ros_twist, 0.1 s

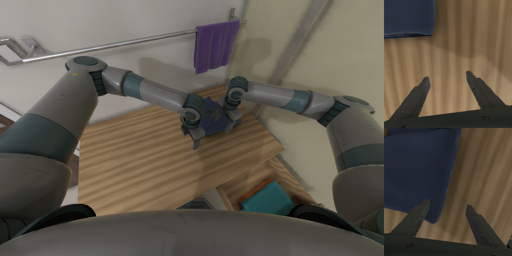R 553 -160 912, 7 4 -100, -87 -49 -8, 80. L 457 7 911, 7 4 -100, -86 -50 -8, 80. Base. Head 0 54. Camera 134 2 1481, 57 0 -82, 0 -100 0

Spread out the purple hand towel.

right_twist: {linear: {x: 0.000, y: 0.000, z: 0.000}, angular: {x: 0.00, y: 0.00, z: 0.00}}
right_gripper: {position: 0.080}
left_twist: {linear: {x: -0.001, y: 0.003, z: 0.001}, angular: {x: 0.00, y: 0.00, z: 0.00}}
left_gripper: {position: 0.080}
cmd_vel: {linear: {x: 0.009, y: 0.003}, angular: {z: 0.03}}
head: {pan: 0.00, tilt: 0.00}
